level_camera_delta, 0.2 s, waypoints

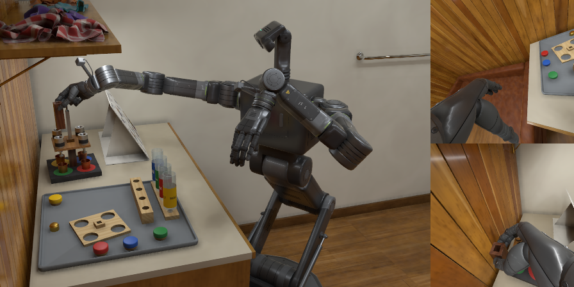R -570 517 1613, -68 64 -35, -46 0 89, 24, tips 15 24 124, 24 64 126, 6 64 125, -10 42 56, -22 42 51. L 95 530 1217, 0 100 0, 59 -1 81, 96, tips 15 12 123, 21 -106 124, 4 -106 125, -13 -107 122, -28 -104 102. Base. Camera 1665, 1 38 93, 100 -1 0

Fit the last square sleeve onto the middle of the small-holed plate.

R494472553500504500485t501522493i498488496m499490496r500501499l501499501 L500500500 B500500500
